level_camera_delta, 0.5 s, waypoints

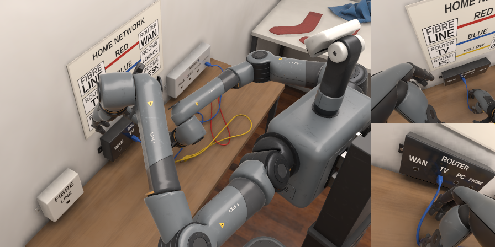R -87 1047 870, -16 98 -13, -61 1 79, 44, tips 16 14 124, 26 75 125, 6 75 125, -13 40 67. L -158 730 729, 37 91 20, 86 -26 -44, 96, tips 17 13 122, 29 -106 123, 6 -107 125, -18 -107 121. Base. Camera 1077, 0 71 71, 100 0 0

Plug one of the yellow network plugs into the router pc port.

R530465499496500505485t500509500i499494500m500493500r500500500 L500500500501500500500 B500500500
